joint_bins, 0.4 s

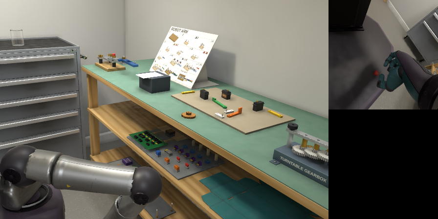R joints 40 93 14 115 -10 6 -148, 177 31 305, 0 0 -100, -52 86 0, 15, tips 17 26 107, 17 68 107, 6 44 74, -10 40 66, -21 39 60. Torso joints 414. Base. Camera -28 -836 1301, 52 77 -36, 84 -55 4

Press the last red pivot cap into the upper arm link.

166 141 130 131 98 115 96 40 128 128 128 128 128 128 128 128 128 128 128 128 128 128 128 128 128 128 128
